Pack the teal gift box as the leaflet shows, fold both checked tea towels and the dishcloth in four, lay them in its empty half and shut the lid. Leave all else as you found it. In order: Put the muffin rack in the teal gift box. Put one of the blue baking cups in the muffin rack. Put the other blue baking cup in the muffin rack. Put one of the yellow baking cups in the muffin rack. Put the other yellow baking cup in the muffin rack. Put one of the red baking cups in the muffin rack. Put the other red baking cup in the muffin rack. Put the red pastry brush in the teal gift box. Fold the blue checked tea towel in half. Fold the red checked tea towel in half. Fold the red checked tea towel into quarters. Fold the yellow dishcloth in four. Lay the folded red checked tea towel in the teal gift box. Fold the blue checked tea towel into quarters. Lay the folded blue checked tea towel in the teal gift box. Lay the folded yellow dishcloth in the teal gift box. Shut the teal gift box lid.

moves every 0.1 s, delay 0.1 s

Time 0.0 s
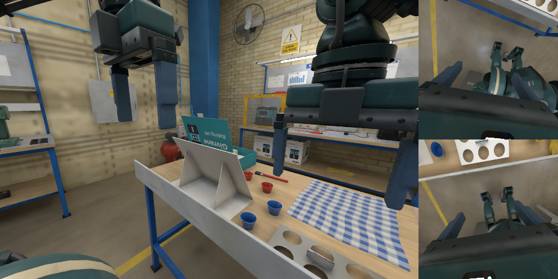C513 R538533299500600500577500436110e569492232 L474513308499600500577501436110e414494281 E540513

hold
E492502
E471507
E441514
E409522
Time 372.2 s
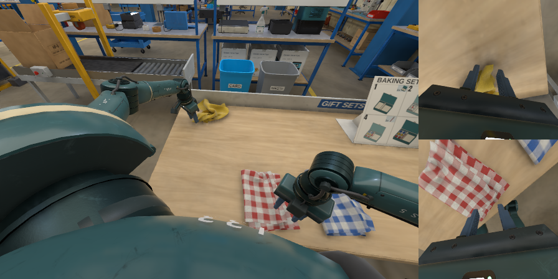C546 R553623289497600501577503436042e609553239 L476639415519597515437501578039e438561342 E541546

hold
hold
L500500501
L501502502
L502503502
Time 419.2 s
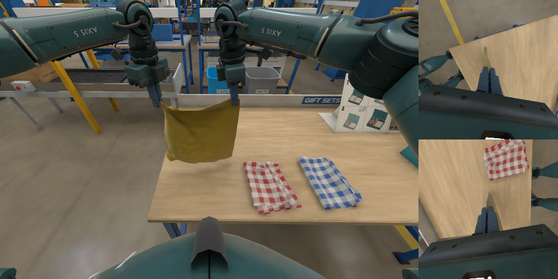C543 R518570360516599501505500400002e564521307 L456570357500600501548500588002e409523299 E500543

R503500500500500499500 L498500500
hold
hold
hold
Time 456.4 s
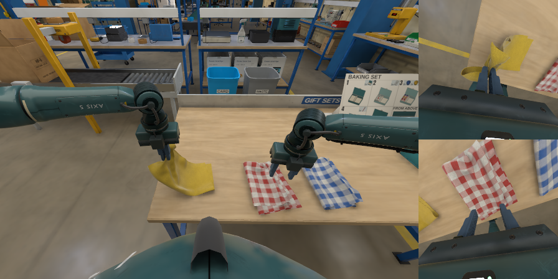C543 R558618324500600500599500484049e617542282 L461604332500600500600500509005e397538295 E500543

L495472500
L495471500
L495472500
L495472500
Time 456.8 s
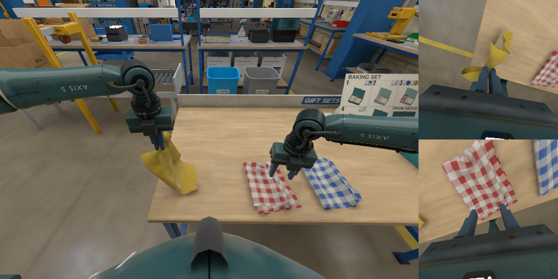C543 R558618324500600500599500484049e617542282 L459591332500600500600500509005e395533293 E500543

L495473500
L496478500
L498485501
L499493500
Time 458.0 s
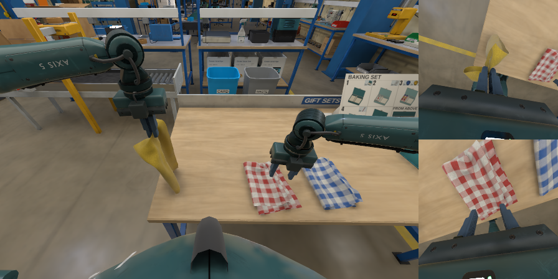C543 R558618324500600500599500484049e617542282 L457580332500600500600500508005e394528291 E500543

hold
hold
hold
hold
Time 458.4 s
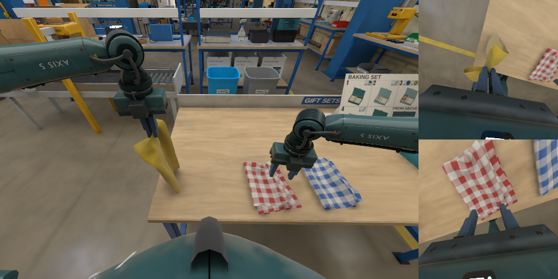C543 R558618324500600500599500484049e617542282 L457580332500600500600500508005e394528291 E500543

hold
hold
hold
hold
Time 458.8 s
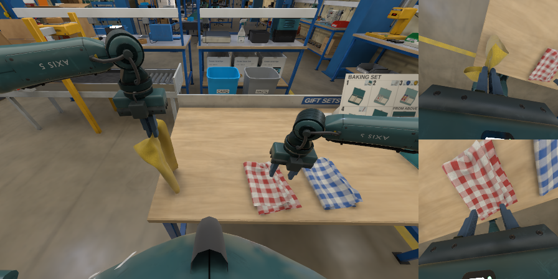C543 R558618324500600500599500484049e617542282 L457580332500600500600500508005e394528291 E500543

L505503501
L510506501e508498505
L516508501
L520508501
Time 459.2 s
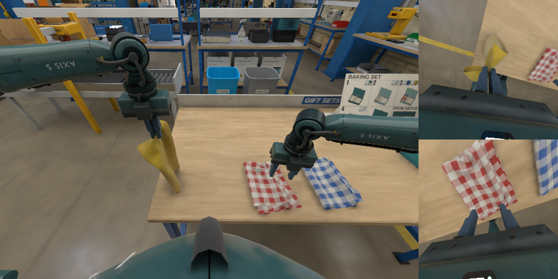C543 R558617324500600500599500484049e617541282 L460581333500600500600500508005e396527292 E500543

L522509501
L522509501
L522509500
L522509500
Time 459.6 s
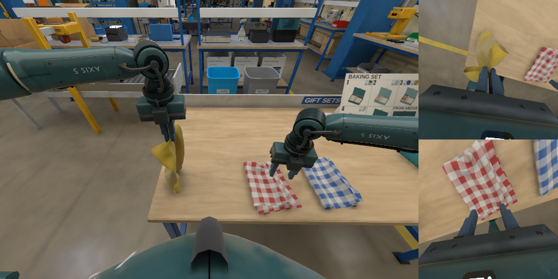C543 R558617324500600500599500484049e617541282 L470585333500600500600500508005e402528297 E500543

L522509501
L521510501
L520512501
L520513501
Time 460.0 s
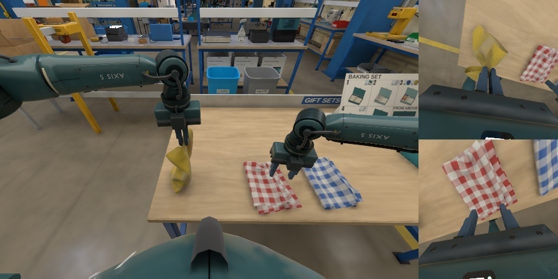C543 R558617324500600500599500484049e617541282 L479589334500600500600500508005e410530301 E500543

L520514500
L519514500
L518514501
L519514501
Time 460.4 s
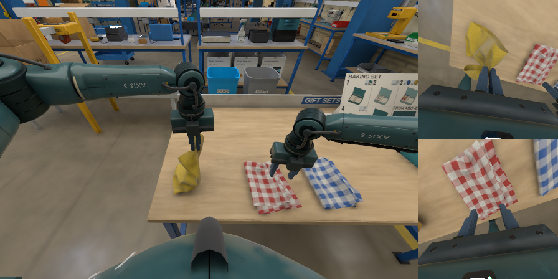C543 R558617324500600500599500484049e617541282 L487595334500600500600500508005e417532305 E500543

L518515501
L518515501e519503505
L518515500e517504504
L518515500
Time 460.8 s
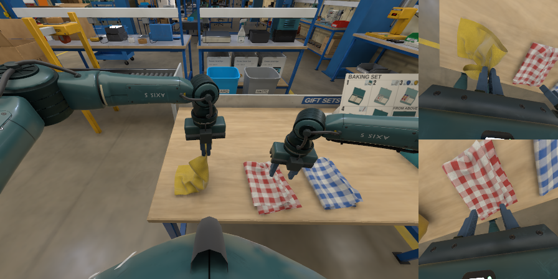C543 R558617324500600500599500484049e617542282 L496602335500600500600500508005e425535307 E500543

L517516501
L517516501
L517516501
L517516501
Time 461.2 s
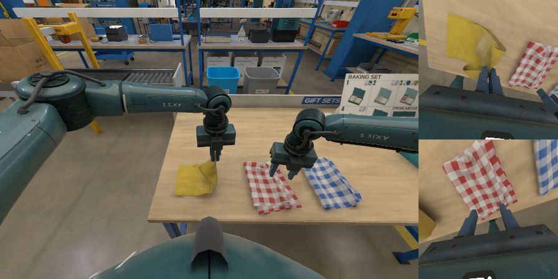C543 R558618324500600500599500484049e617542282 L504610335500600500600500508005e435540309 E500543

L517516500
L516516500
L513513500
L509509501
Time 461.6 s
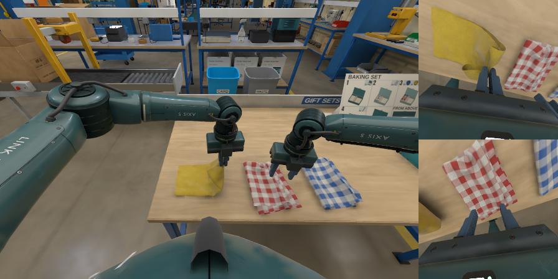C543 R558618324500600500599500484049e617542282 L511617335500600500600500508005e442545310 E500543

hold
L501501500
hold
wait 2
L495501500
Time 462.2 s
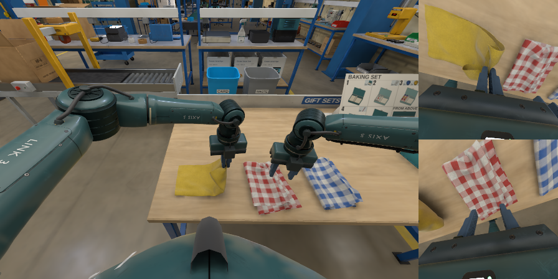C543 R558618324500600500599500484049e617542282 L512618335500600500600500508005e443546310 E500543

L490502501
L484503501
L481505501500501500500
L480506501
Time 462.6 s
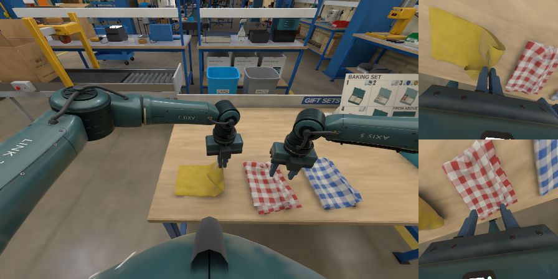C543 R558618324500600500599500484049e617542282 L508619336500600500600500508005e439546310 E500543

L480507501500501501500
L480508502500501501500
L481509501500501500500
L482510501500501499500
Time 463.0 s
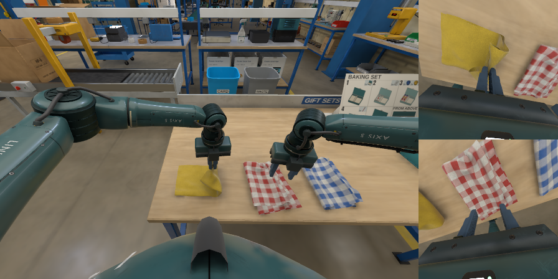C543 R558618324500600500599500484049e617542282 L499622336500600500600500506005e432546309 E500543

L482511501
L482512501500501500500
L482512500
L481511501500501500500
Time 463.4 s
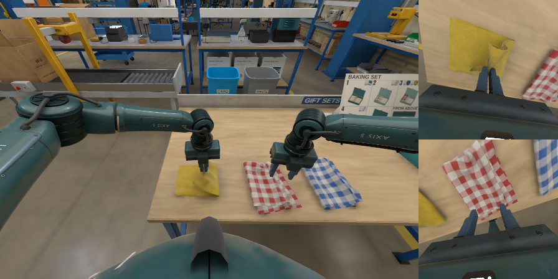C543 R558618324500600500599500484049e617542282 L490627336501600500600499504005e423549307 E500543

L480510501
L478511501500501499500
L478511501
L481511501500501499500
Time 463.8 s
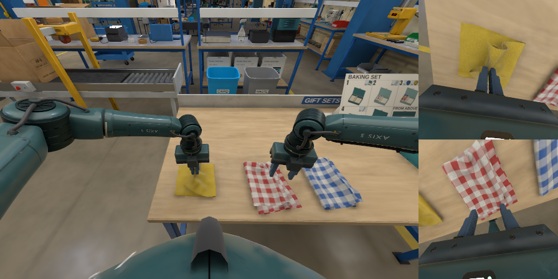C543 R558618324500600500599500484049e617542282 L482631336501600500600499503005e418550306 E500543

L485511501
L492513501
L499515500
L503514500
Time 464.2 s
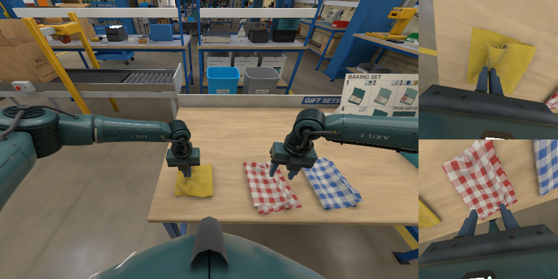C543 R558617324500600500599500484049e617542282 L476637337502600500600498502005e414554304 E500543

L505511500
L504506500
hold
hold
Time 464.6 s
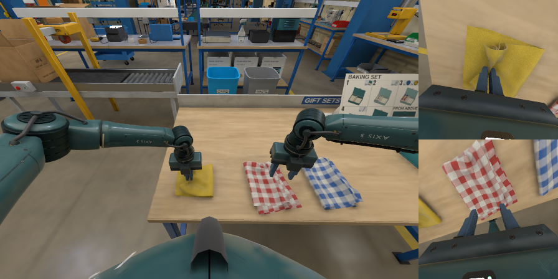C543 R558618324500600500599500484049e617542282 L478641337502600500600498502005e416556304 E500543

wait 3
L500501500
L500502500
L500502500
L500502500
L500502500500500500507
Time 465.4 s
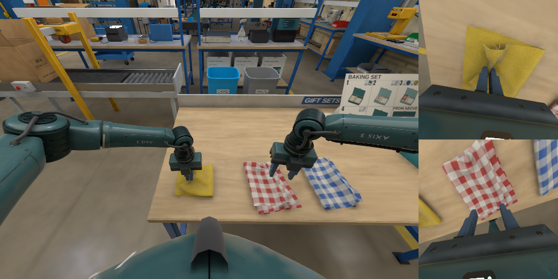C543 R558618324500600500599500484049e617542282 L478641337502600500600498502005e416556304 E500543

L498501499
L496501499500500500512
L496500499
L497499499500500500506
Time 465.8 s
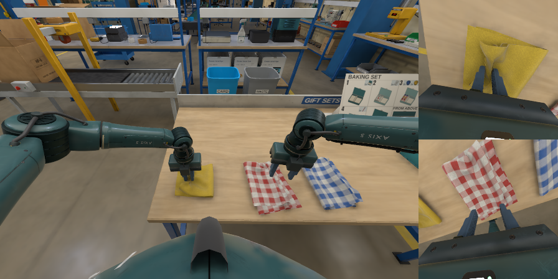C543 R558618324500600500599500484049e617542282 L476642336502600500600498502019e415556304 E500543

L497500499
L496501499500501500507
L496502499
L496502499500500500507
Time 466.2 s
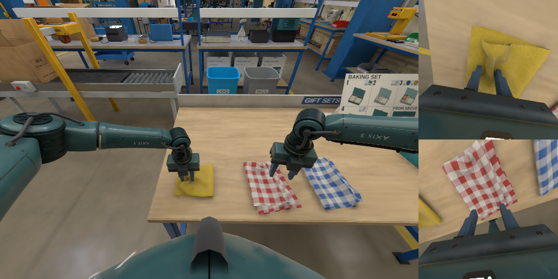C543 R558618324500600500599500484049e617542282 L475642336502600500600498502032e414556304 E500543

L496501499
L496501499500500500506
L496502499
L497502499
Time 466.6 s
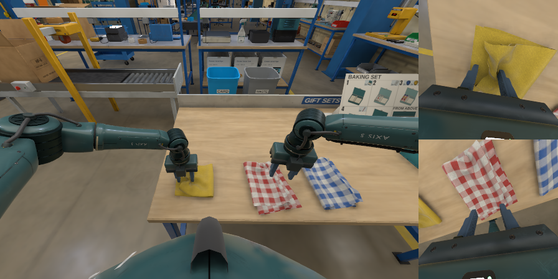C543 R558618324500600500599500484049e617542282 L473643335502600500600498502045e412556303 E500543

hold
hold
hold
L500494500
L499486500
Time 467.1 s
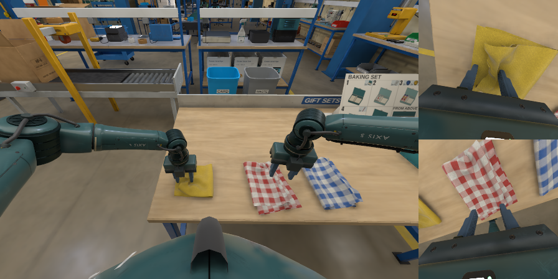C543 R558618324500600500599500484049e617542282 L473643335502600500600498502045e411556303 E500543

L500478500
L500474500
L500472500
L500472500
